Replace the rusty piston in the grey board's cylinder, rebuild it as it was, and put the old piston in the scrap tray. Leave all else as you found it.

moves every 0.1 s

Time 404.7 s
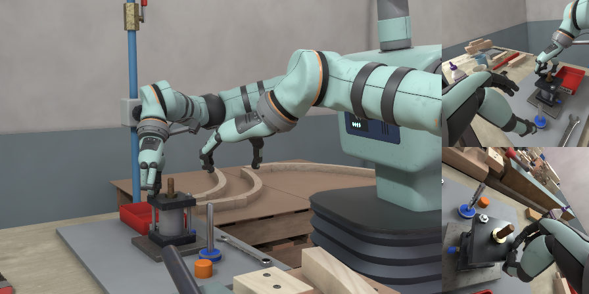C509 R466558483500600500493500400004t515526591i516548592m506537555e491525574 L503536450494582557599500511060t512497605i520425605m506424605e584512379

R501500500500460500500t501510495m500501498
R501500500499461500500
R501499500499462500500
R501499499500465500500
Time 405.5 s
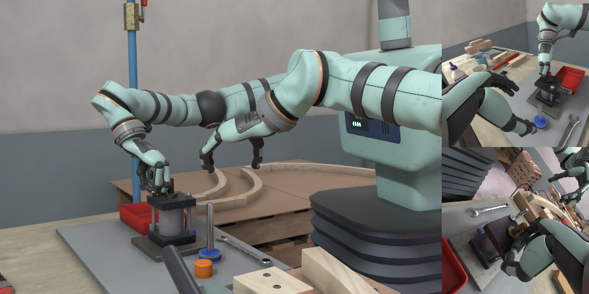C509 R466558483500600500574500433005t517526590i515547592m506538553e491521553 L503536450494582557599500511060t512497605i520425605m506424605e584512379

Rt499499500i500502500
Rt499498500i501503500
Rt498497500i500503500
Rt498495501i500507500m500500501
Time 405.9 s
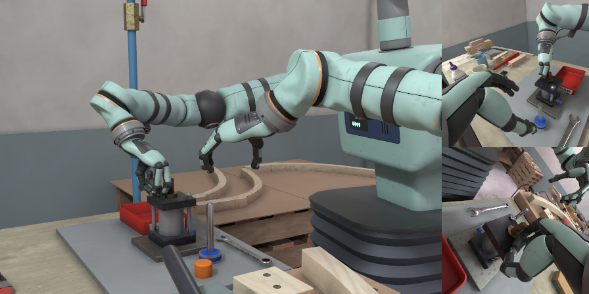C509 R466558483500600500575500434008t517523591i516550592m506538553e491521553 L502536449494582557599500511060t512497605i520425605m506424605e584512379

Rt498495500i499508500m500499505
Rt498497499
Rt499501499i499502499m500500505
Rt499504500i499499500m500500505
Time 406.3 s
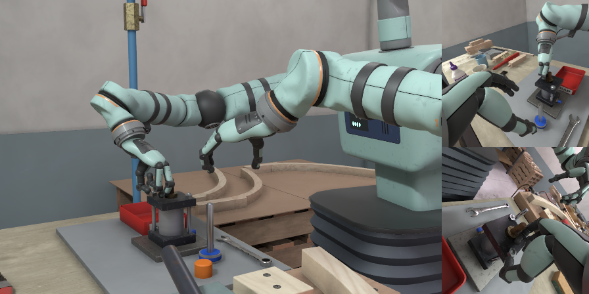C509 R466558483500600500575500434015t514519590i515557592m506537558e491521553 L503536449494582557599500511060t512497605i520425605m506424605e584512379

Rt500504500
Rm499499503
hold
Rm500500501
R501499501500503500500
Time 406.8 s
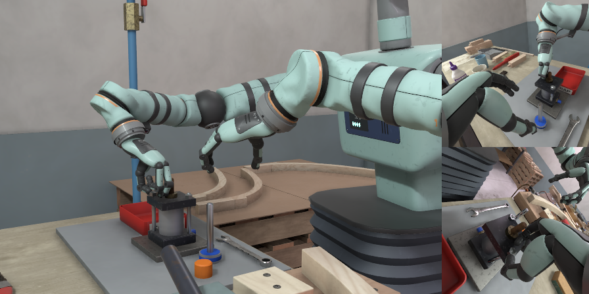C509 R466558483500600500575500434011t514522591i514556592m505536562e491521553 L503536449494582557599500511060t512497605i520425605m506424605e584512379

R501498501500518500500t500501500
R501497502501534501500
R500497503500545501500
R500497502499551500500
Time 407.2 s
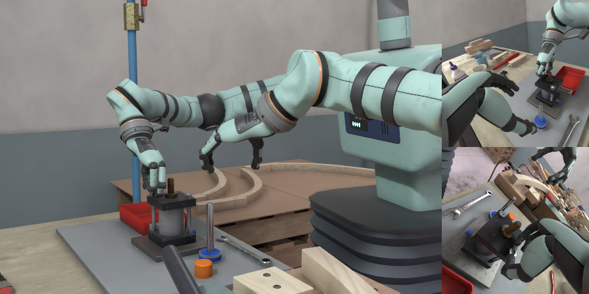C509 R466558483499600501547502412011t514523591i514556592m506537562e491524566 L503536449494582557599500511060t512497605i520425605m506424605e584512379

R500498502499553500500
R500499502500553500500t500502500i500497500e501496522
R500500501499549500500t500504500i501495500
R500500501499541500500t500504500i501495500
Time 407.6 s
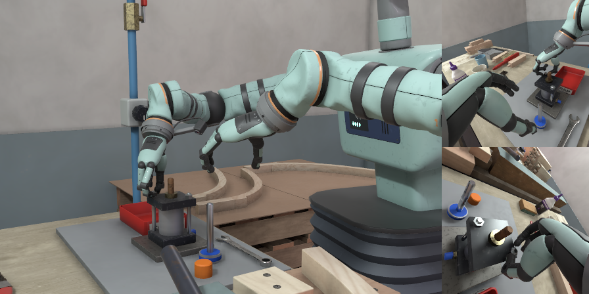C509 R466558483500600501462501408008t514525591i515554592m506537562e491522576 L503536450494582557599500511060t512497605i520425605m506424605e584512379

R500500501499524500500i501495500
Rt500499500i500495500
Rt500497500i500495500
R501498501500498500500t500500499i500498499
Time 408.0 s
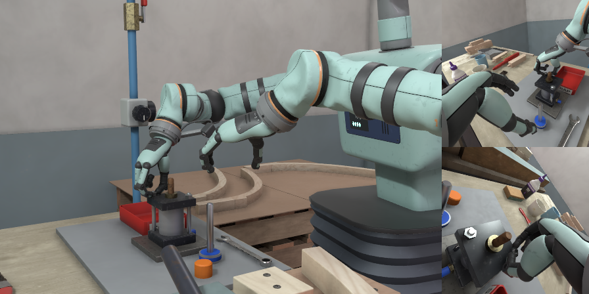C509 R465558483500600500443500418005t514525591i515549592m506537562e491522576 L503536450494582557599500511060t512497605i520425605m506424605e584512379

R501498501500487500500t501504498i501496497m500500499
R501499501500474500500t501508496i502493495m500500497
R502499501500465500500t501509496i502492495
R501498500500460500500t501509496i502491495m500500497
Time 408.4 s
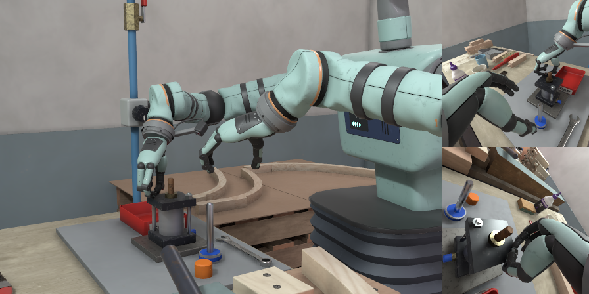C509 R466558483500600501474500403003t515526590i516548591m506537560e491522576 L503536450494582557599500511060t512497605i520425605m506424605e584512379

R501498500500458500500t501509497m500500497e499507481
R502498500500458500500
R502499500500458500500m500500497
R502499499500458500500
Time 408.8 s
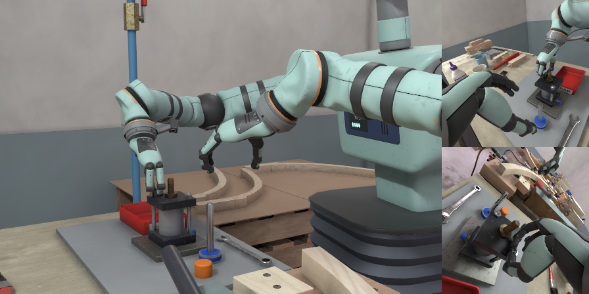C509 R466558483500600500537500407003t515527590i519547591m506537557e490523566 L502536450494582557599500511060t512497605i520425605m506424605e584512379

R502499499500461500500
R502499499500468501500t501507497i498493496m500500499
R502499500500481501500t500503499i499498499
Rt499500500i501501500m500500501
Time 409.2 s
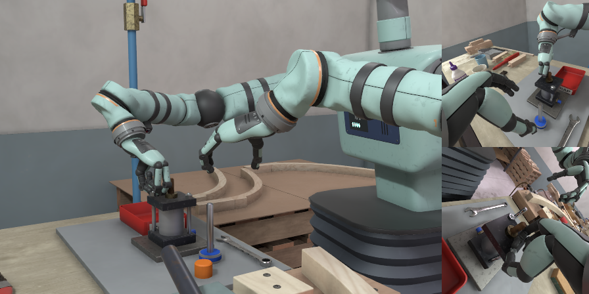C509 R466558483500600499574499433004t515526591i516547591m506537555e490521554 L502536450494582557599500511060t512497605i520425605m506424605e584512379

Rt499499499i502502500
R502500501t499498499i502503500
Rt499497500
Rt499495501i500509501m500500502
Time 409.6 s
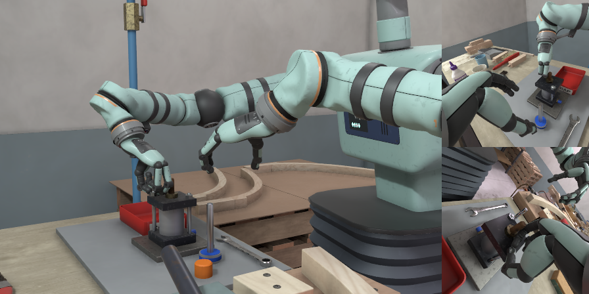C509 R466558482501600499574499433006t515524590i518547590m506537556e490520554 L502536449494582557599500511060t512497605i520425605m506424605e584512379

R503500502501499501500i499511502m500500504
Rt500499500i497512502m500500505
Rt500502500i495511502
Ri496507501
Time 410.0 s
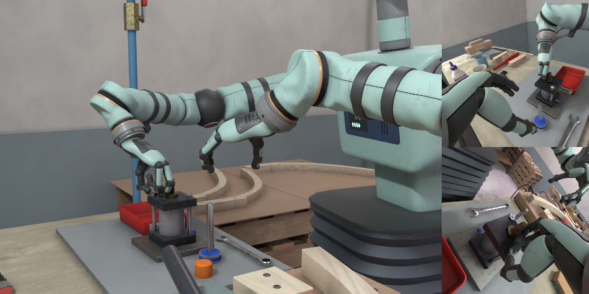C509 R466558483500600500575500434014t514521591i515558591m506537561e491520554 L503536450494582557599500511060t512497605i520425605m506424605e584512379

R501499501t500502500i496504501m500500501
Ri500497500
Ri500495500
Ri501494499
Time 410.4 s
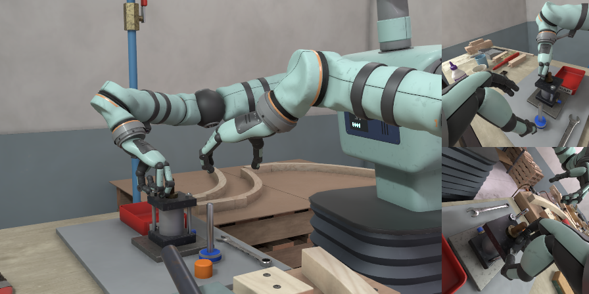C509 R466558483500600500575500434012t514523591i514558592m506537562e491520553 L503536449494582557599500511060t512497605i520425605m506424605e584512379

R501498501500502500500i500497500
R501498501500509500500i500499500
R501497502500518500500
R500497502500528500500
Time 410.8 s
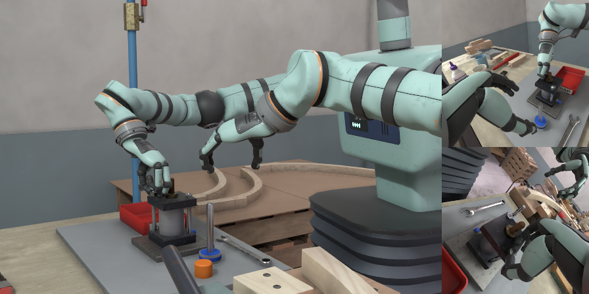C509 R466558483500600501568500427011t514523591i514556592m506537562e490522558 L503536449494582557599500511060t512497605i520425605m506424605e584512379

R500496502500537500500
R500497502499542500500
R500497502499544500500
R500498502500545500500
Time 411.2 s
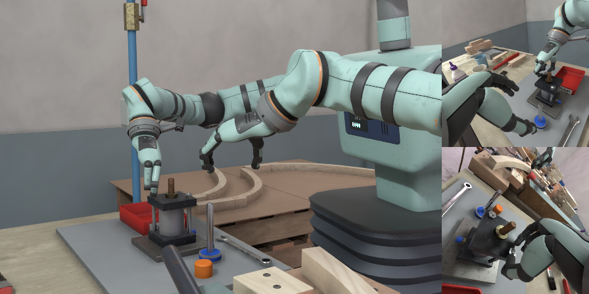C509 R466557483500600501509501400011t514523591i514556592m506537562e491523572 L503536450494582557599500511060t512497605i520425605m506424605e584512379

R500498501500545500500
R501499501499545500500
R501500502500545500500e499495498
R500500501500544500500
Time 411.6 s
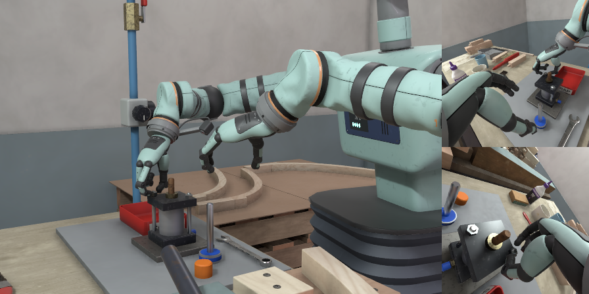C509 R466557483500600501444501417011t514523591i514556592m506537562e490519576 L503536450494582557599500511060t512497605i520425605m506424605e584512379

R500500501500541500500t500502500i500497500
R501500501500533500500t501504500i501494500
R501499501500524501500
R501499501500512500500t501503500i501494500
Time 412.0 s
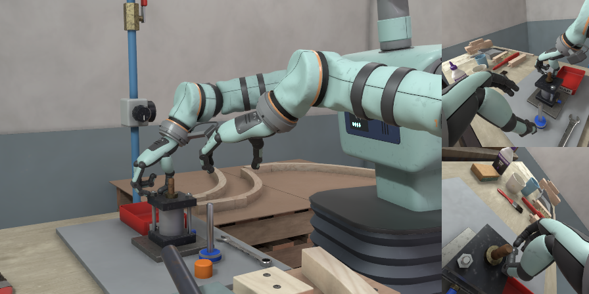C509 R466558484500600500411500454006t515526591i515551592m506537562e489517570 L503536449494582557599500511060t512497605i520425605m506424605e584512379

R501499501t500502500i500499500
R501499501500501500500i500500499
R501499501500499500500t500500498i501496497
R501499501500493500500t500504497i501492496m500500498
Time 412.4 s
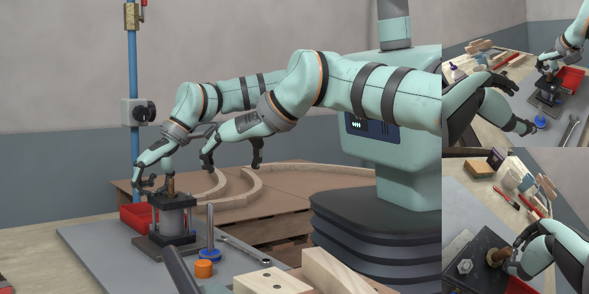C509 R466558483500600500410500457004t515527591i515550592m506537562e489517569 L503536450494582557599500511060t512497605i520425605m506424605e584512379

R501499501500485500500t501507496i502490495m500500497
R501498501500476500500
R501498501499468500500t501508497i502490496m500500497
R501498501499464500500
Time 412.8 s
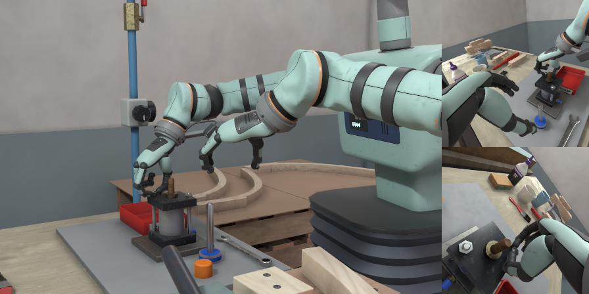C509 R466558483500600501430501429003t515527590i516548591m506537559e490518574 L503536450494582557599500511060t512497605i520425605m506424605e584512379

R501499501499462500500m500500497
R501499500500461500500t501508496
R501499500500461500500
R501499500499462500500m500500498
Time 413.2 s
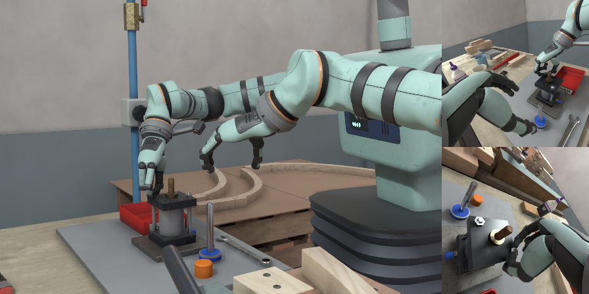C509 R466558483500600501474501404003t515527590i517548592m506537556e490520576 L503536450494582557599500511060t512497605i520425605m506424605e584512379

R501499500499461500500
R501499500500461500500
R501499500500462500500m500501498
R501499500500463500500
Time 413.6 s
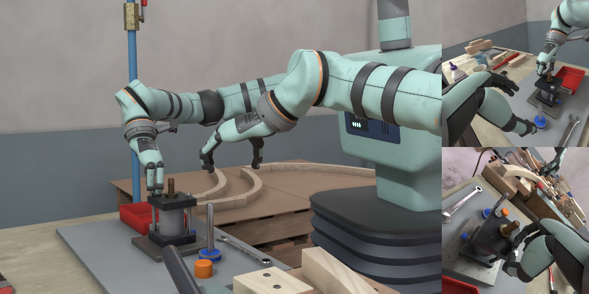C509 R466558483500600500538500407003t515526590i517547592m506537554e490521567 L503536450494582557599500511060t512497605i520425605m506424605e584512379

R502499499500465500500
R502499499500472500500
R502499500500480500500t500507497i500494496
R502499500500489500500t500503499i500498499
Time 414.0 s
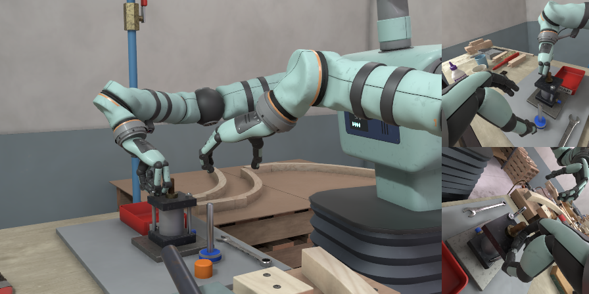C509 R466558483500600499572499431004t516526590i517547592m506538553e490519555 L502536450494582557599500511060t512497605i520425605m506424605e584512379

Rt500499500i500501500
Rt500499500
Rt499498500i500503500
Rt499497500i500503500
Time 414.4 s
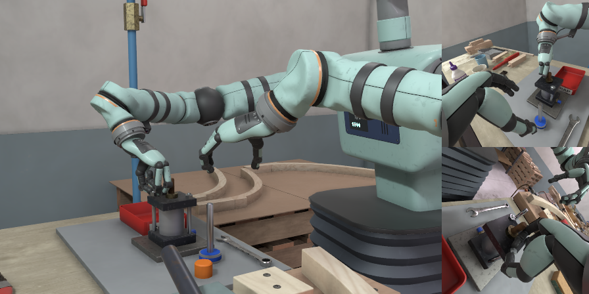C509 R466558483500600499575499434006t516524591i517548591m506538553e490519554 L502536450494582557599500511060t512497605i520425605m506424605e584512379

Rt499495501i500508500m500500502
Rt499496500i499510501m500499505
Rt499499500i498510501m500498506
Rt499502499i498507500m500499506
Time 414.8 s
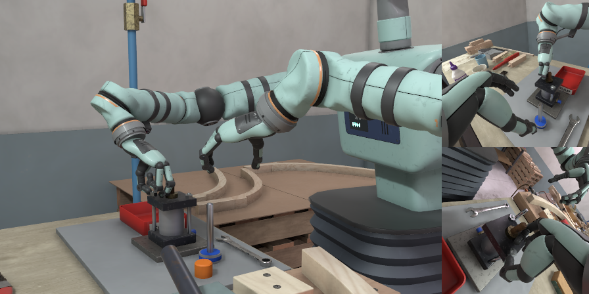C509 R466558482500600499575499434014t514520591i515558592m506536558e490519554 L503536449494582557599500511060t512497605i520425605m506424605e584512379

Rt500503500i498503500m500500505
Ri499498500
hold
Ri500497500
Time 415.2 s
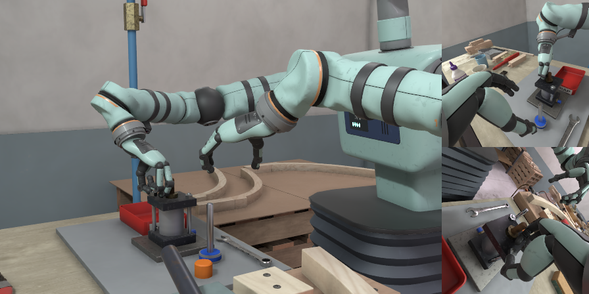C509 R466558483500600500575500433012t514522591i514557592m506537562e490519554 L503536449494582557599500511060t512497605i520425605m506424605e584512379

hold
R501498501500501500500
R501498501501508500500i500499500
R500497501501518501500
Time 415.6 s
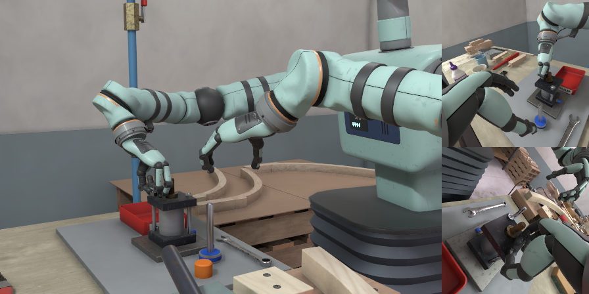C509 R466558482500600501568500427011t515522591i514556592m506537562e490519555 L503536449494582557599500511060t512497605i520425605m506424605e584512379

R500496502500529501500
R500497503500538500500t500501499
R500497502500543500500
R500497502499546500500
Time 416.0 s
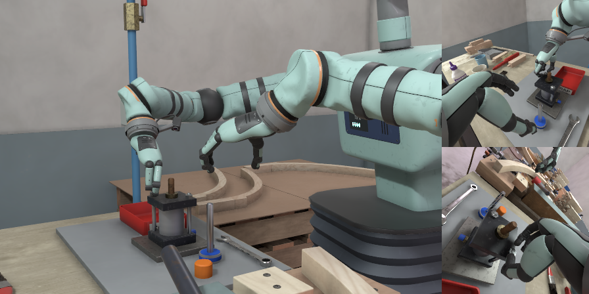C509 R466557483499600502516502401010t515523590i514556592m506537562e490520569 L503536450494582557599500511060t512497605i520425605m506424605e584512379

R500498502499546500500
R501498501499546500500
R501499501500547500500e499493504
R500499501500546500500
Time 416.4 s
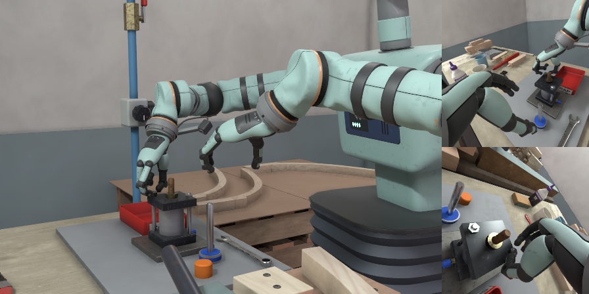C509 R466557483500600501448501414010t515524590i514556592m506537562e490517576 L503536450494582557599500511060t512497605i520425605m506424605e584512379

R500499501499545500500
R500500501499542500500t500502501i500497500
R501500501500534500500t500504501i501495500
R502500501500524500500t500504500i501495500
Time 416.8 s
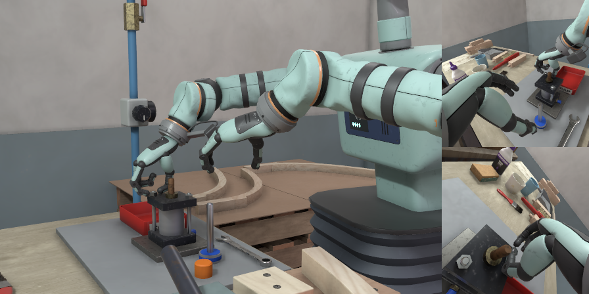C509 R466558483500600500411500455006t515526591i515552592m506537562e489514570 L503536449494582557599500511060t512497605i520425605m506424605e584512379

R501500501500513500500t500503500i501495500
hold
Rt500497499i500499499
R501498502500499500500t500501498i500496498m500500499
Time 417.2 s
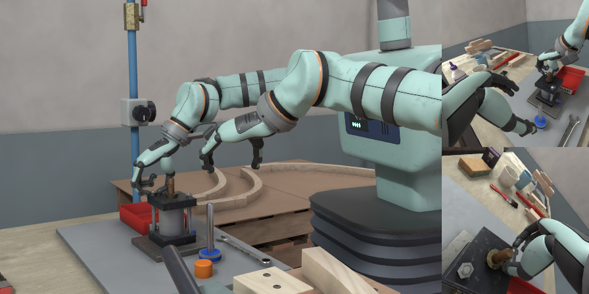C509 R465558483500600500408500461005t515526590i515550592m506537562e489513568 L503536449494582557599500511060t512497605i520425605m506424605e584512379

R501498501500492500500t501505497i501493496m500500497
R501499501500484500500t501508497i502491495
R501498501500475500500m500500497
R501499501500468500500t501508496i502491495m500500497
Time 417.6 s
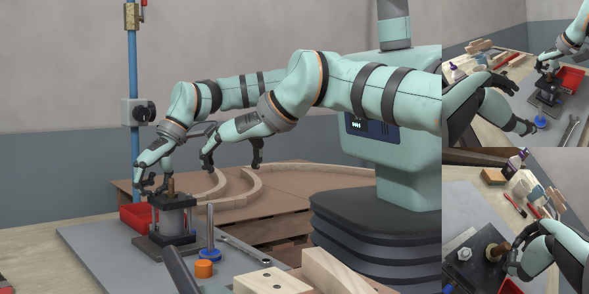C509 R466558483500600501423501436003t515527590i516549591m506537559e489515572 L503536449494582557599500511060t512497605i520425605m506424605e584512379

R501499501499463500500
R501499500499461500500t501509496m500500497
R501499500500460500500
R501498500500460500500
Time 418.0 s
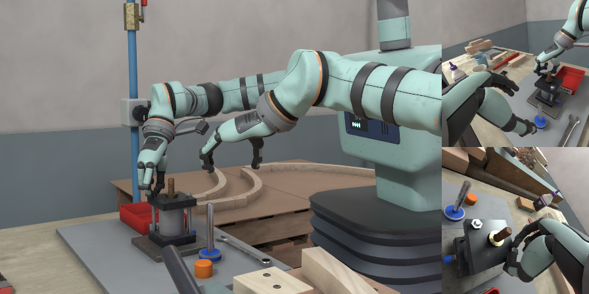C509 R466558483500600501471501404003t514527590i517549591m506537555e490517576 L503536450494582557599500511060t512497605i520425605m506424605e584512379

R501499499499461500500m500500498
R501499499499461500500
R501499499500460500500
R501499499500460500500i500492496m500501499
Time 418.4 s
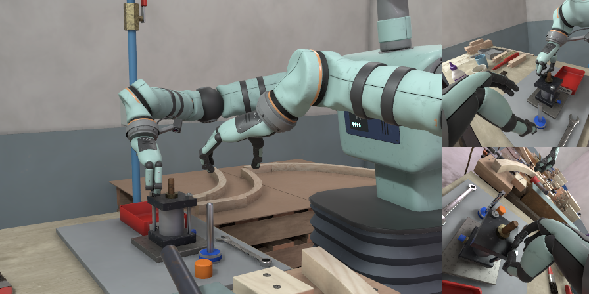C509 R466558483500600500530500405003t515527590i517548591m506537554e490520570 L503536450494582557599500511060t512497605i520425605m506424605e584512379

R502499499500461500500
R502499499500464501500
R502499499500471501500
R502499499500479500500t501507497i501494497
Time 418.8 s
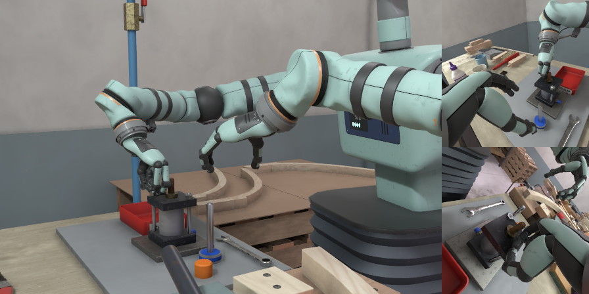C509 R466558483500600499571500429004t516526590i516548591m506538553e490519558 L503536450494582557599500511060t512497605i520425605m506424605e584512379

R502499499501489500500t500503499i500498499
Rt499500500i500501500
Rt499499500i500502500
Rt499498499i500503500
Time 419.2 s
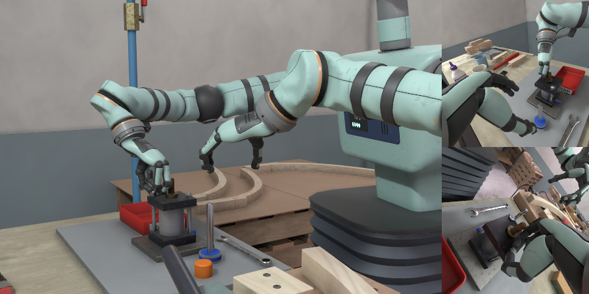C509 R466558483500600500575500434006t516525591i516549591m506538553e490518554 L503536450494582557599500511060t512497605i520425605m506424605e584512379

Rt499497499i500503500
Rt499495500i500504500
Rt499496500
hold
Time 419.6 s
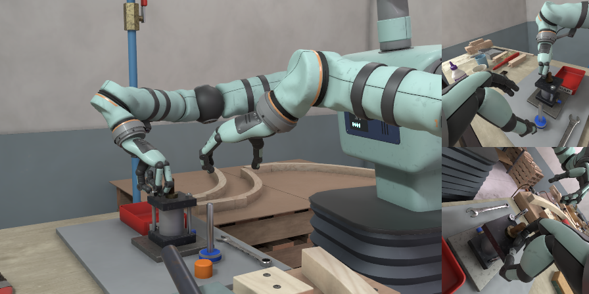C509 R466558482500600500575500434013t515520590i516553591m506538553e490518554 L503536449494582557599500511060t512497605i520425605m506424605e584512379

Rt499502500i499503500m500499504
Rm500499506
Rm500499506
Rm500500505
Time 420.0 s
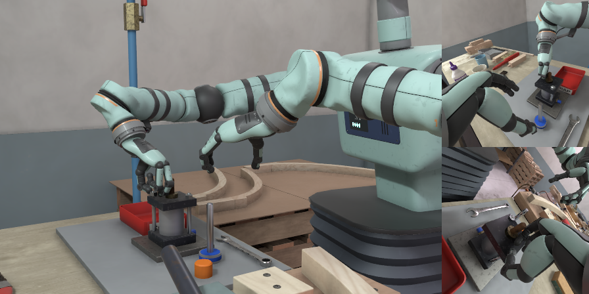C509 R466558482500600500575500434011t514522590i515555591m506536559e490518554 L503536449494582557599500511060t512497605i520425605m506424605e584512379

hold
hold
R501498501500508500500
R500497501500518500500
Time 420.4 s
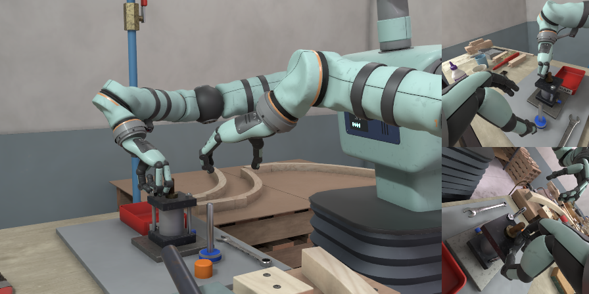C509 R466558482500600501569501427011t514522590i515555591m506537561e490518555 L503536449494582557599500511060t512497605i520425605m506424605e584512379

R500497502500529500500t500501500
R500497502500537500500
R500497502499541500500m500500501
R500497502499544500500
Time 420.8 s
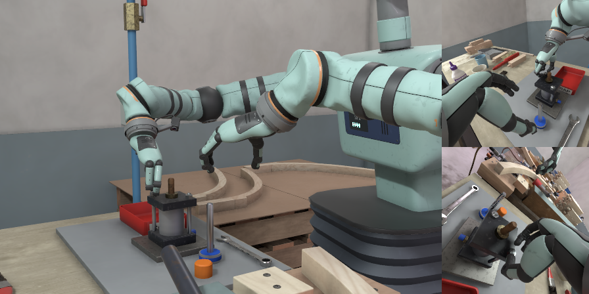C509 R466557483500600501519501402010t514523590i515555591m506537562e490519569 L503536450494582557599500511060t512497605i520425605m506424605e584512379

R500498502500545500500
R501499502500544500500
R501498501499545500500
R501499501499545500500
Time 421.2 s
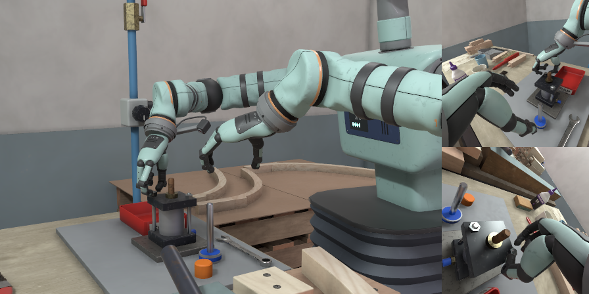C509 R466557483500600501453501412010t514523590i515555591m506537562e490514577 L503536450494582557599500511060t512497605i520425605m506424605e584512379

R500499501500543500500
R500500501500540500500t500502500i500498500
R501500501500533500500t500505500i500496500
R501500501500524500500i500496500
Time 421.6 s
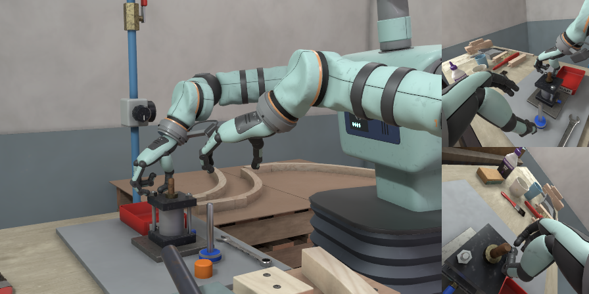C509 R466558483500600500414500449006t514526590i515553591m506537562e488511572 L503536449494582557599500511060t512497605i520425605m506424605e584512379

R501500501500512500500i500495500
Ri500495500
Rt500497500i500499500
Rt500500499i500498499
R501499501500493500500t501504498i501496497m500500497
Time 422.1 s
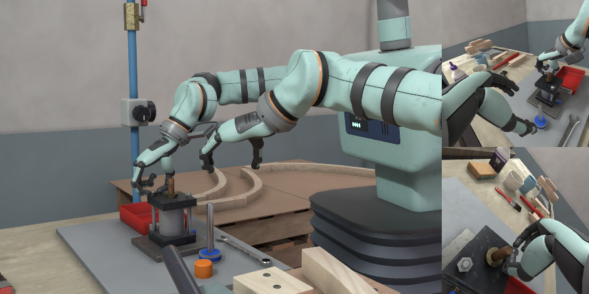C509 R466558483500600500411500454005t514526590i515550592m506537562e488510569 L503536449494582557599500511060t512497605i520425605m506424605e584512379

R501498501500485500500t501507497i502493496
R501498501500476500500
R501498501499469500500t500508497i501491496m500500497
R501498501499465500500i501491496
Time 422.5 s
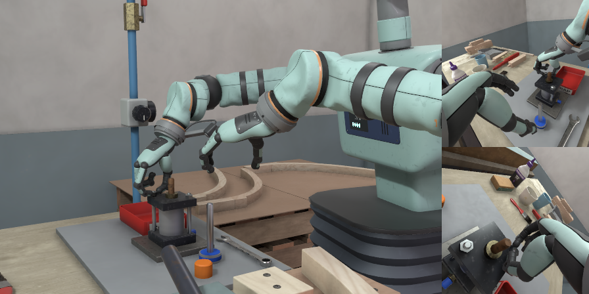C509 R466558483500600500432501427003t515527590i516550591m506537559e489512575 L503536450494582557599500511060t512497605i520425605m506424605e584512379

R500499501500463500500m500500497
R500499501500462500500t501509496m500500497
R500499500499462500500e501513495
R500499500499462500500
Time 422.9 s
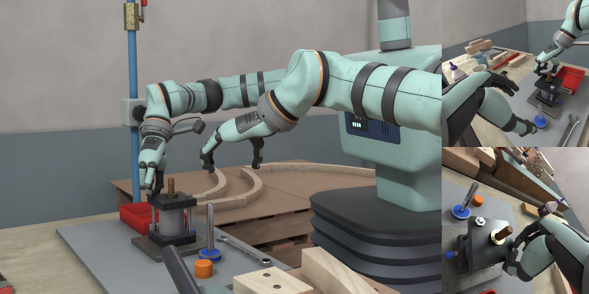C509 R466558483500600501482501402003t516527590i516549592m506537555e490515576 L503536450494582557599500511060t512497605i520425605m506424605e584512379

R500499500500461500500m500500498
R501499499500461500500
R501499499500462500500
R501499499500463500500
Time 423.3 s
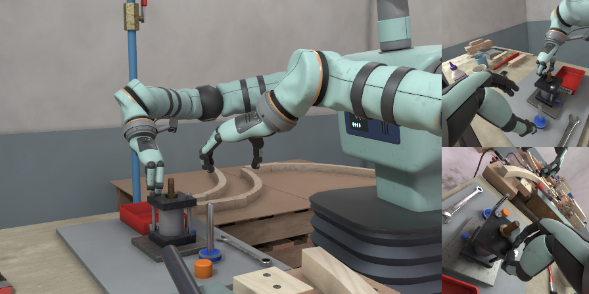C509 R466558483500600500532500405003t517527590i516549592m506537553e489519567 L503536450494582557599500511060t512497605i520425605m506424605e584512379

R502499499500466500500
R502499499500472500500
R502499499500480500500t498507497i501494497m500501499
R502499499500489500500t499502499i500498499m500501500
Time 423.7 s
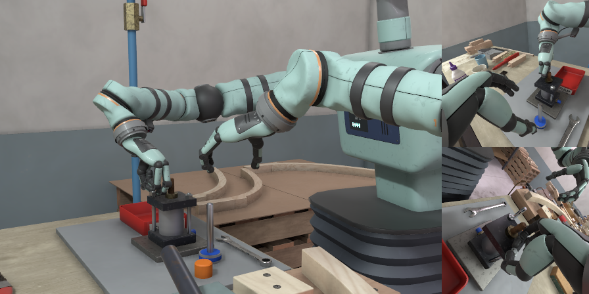C509 R466558483500600499573500432003t518527590i516549592m506537553e490518556 L502536450494582557599500511060t512497605i520425605m506424605e584512379

Rt500499500i500501500m500499500
Rt500499500i500502500m500499501
Rt500498500i500503500
Rt499498500i499504500
